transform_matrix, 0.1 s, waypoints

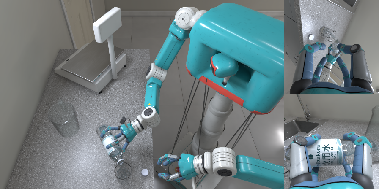R 605 -202 1015, 93 -27 -26, -37 -54 -76, 69, tips 0 -43 122, 44 0 122, 0 39 123, -39 0 123. L 549 52 1095, 48 -66 -58, 88 33 35, 41, tips 0 28 123, 28 0 123, 0 -27 123, -27 0 123. Camera 820 213 1861, -46 -46 -76, -71 71 0
right matrix: -0.061 -0.366 0.929 0.605 -0.796 -0.543 -0.267 -0.202 0.602 -0.756 -0.258 1.015; gripper: 0.069; thumb: 0.000 -0.043 0.122; index: 0.044 0.000 0.122; middle: 0.000 0.039 0.123; ring: -0.039 0.000 0.123
left matrix: 0.035 0.878 0.477 0.549 0.675 0.331 -0.660 0.052 -0.737 0.345 -0.581 1.095; gripper: 0.041; thumb: 0.000 0.028 0.123; index: 0.028 0.000 0.123; middle: 0.000 -0.027 0.123; ring: -0.027 0.000 0.123

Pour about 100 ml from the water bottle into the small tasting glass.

right matrix: -0.061 -0.366 0.928 0.605 -0.797 -0.542 -0.267 -0.201 0.601 -0.756 -0.259 1.016; gripper: 0.054; thumb: 0.000 -0.018 0.115; index: 0.008 0.000 0.111; middle: 0.000 0.005 0.110; ring: -0.004 0.000 0.109
left matrix: 0.030 0.879 0.475 0.548 0.685 0.328 -0.651 0.052 -0.728 0.345 -0.592 1.095; gripper: 0.042; thumb: 0.000 0.027 0.124; index: 0.028 0.000 0.124; middle: 0.000 -0.027 0.122; ring: -0.028 0.000 0.123
